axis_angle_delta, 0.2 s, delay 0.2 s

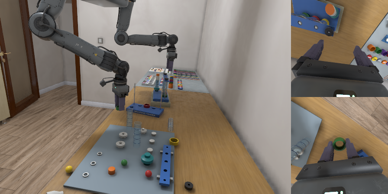R 215 -169 75, 0 0 -100, -82 57 0, 38. L 310 385 222, 0 0 -100, -42 91 0, 94. Base. Camera 673 -934 428, -36 88 -31, 92 40 6

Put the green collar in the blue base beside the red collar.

right position: -0.4 4.4 0.0; rotation: 0.00 0.00 1.00 17.6; gripper: 3.3
left position: 0.0 0.0 0.0
base: 0.0 0.0 0.0
